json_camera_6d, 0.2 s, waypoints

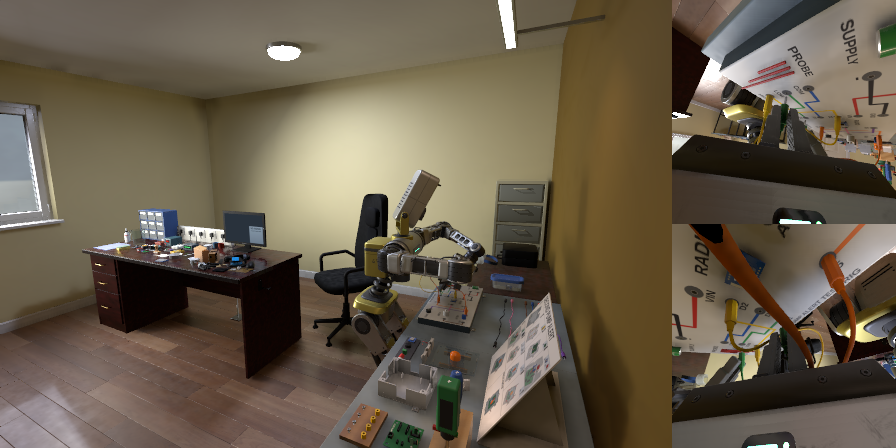R 517 310 1667, -15 69 70, -96 7 -27, 11. L 604 293 1772, -65 76 -7, 29 15 -95, 11. Base. Camera 671, -2 -99 -17
{"right": {"position": [0.517, 0.310, 1.667], "rotation": [0.242, 0.716, -0.655, -0.959, 0.073, -0.273], "gripper": 0.011}, "left": {"position": [0.604, 0.293, 1.772], "rotation": [0.706, 0.633, 0.317, 0.286, 0.155, -0.946], "gripper": 0.011}, "base": [0.000, 0.000, 0.000]}

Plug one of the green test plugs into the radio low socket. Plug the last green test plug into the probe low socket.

{"right": {"position": [0.517, 0.315, 1.667], "rotation": [0.243, 0.716, -0.654, -0.959, 0.077, -0.273], "gripper": 0.000}, "left": {"position": [0.605, 0.298, 1.774], "rotation": [0.707, 0.632, 0.318, 0.286, 0.156, -0.945], "gripper": 0.000}, "base": [0.000, 0.000, 0.000]}
